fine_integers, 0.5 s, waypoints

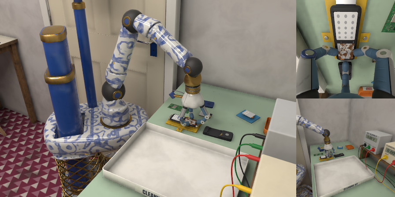R 377 -248 23, 6 -6 -100, 92 38 4, 38, tips 0 -29 133, 24 15 133, -20 11 131. Base. Camera 53 -1119 698, 13 84 -52, 99 -16 -1
37675,-24784,2323,16966,25412,-233,3754,0,-2861,13315,2414,1483,13252,-2037,1146,13113,0,0,0

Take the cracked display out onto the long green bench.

37675,-24784,3123,16972,25400,-240,2147,0,-2405,13125,2012,1147,13037,-1968,1106,13080,10,25,-2
